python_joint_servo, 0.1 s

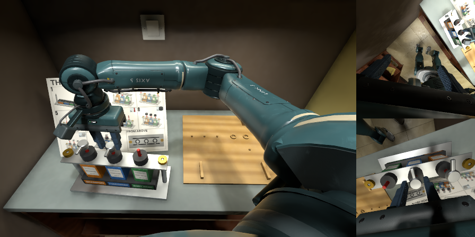R joints 83 25 -79 98 -96 99 111, 450 -66 192, 1 0 -100, 64 77 0, 36. L joints -10 141 48 90 -36 110 -142, 331 253 542, 0 0 -100, 0 -100 0, 110. Torso joints 463. Base. Head -35 41. Camera 98 -49 549, 61 -43 -66, -58 -82 0
right.servo_j([1.447, 0.435, -1.379, 1.706, -1.669, 1.721, 1.944])
right.gripper.move(0.036)
left.servo_j([-0.174, 2.456, 0.838, 1.574, -0.621, 1.923, -2.478])
left.gripper.move(0.110)
torso.move(0.463)
base.move(0.000, 0.000, 0.000)
head.move(-0.614, 0.721)

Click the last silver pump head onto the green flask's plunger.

right.servo_j([1.517, 0.507, -1.367, 1.773, -1.587, 1.750, 1.950])
left.servo_j([-0.174, 2.461, 0.840, 1.569, -0.618, 1.926, -2.477])
torso.move(0.462)
head.move(-0.611, 0.720)
